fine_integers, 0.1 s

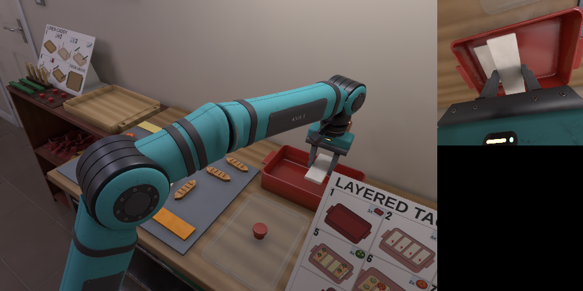R 833 -4 107, 0 0 -100, -37 93 0, 47. Camera 208 -360 620, 48 67 -57, 82 -56 3
83284,-370,10733,5848,-30853,-54,4707

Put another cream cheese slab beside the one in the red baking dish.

85022,-1168,9522,5867,-30894,6,4319
